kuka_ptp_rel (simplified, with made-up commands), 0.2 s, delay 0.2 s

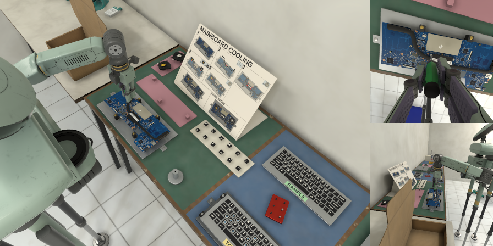R joints -99 102 71 122 70 99 -39, 534 224 146, 1 0 -100, 22 -97 0, 20. Torso joints 616. Base. Camera 227 -494 974, 38 45 -81, 76 -65 0

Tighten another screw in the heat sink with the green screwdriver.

PTP_REL {A1 -0.06, A2 0.21, A3 0.03, A4 0.09, A5 -0.02, A6 -0.15, A7 24.99}
GRIP(0.0)
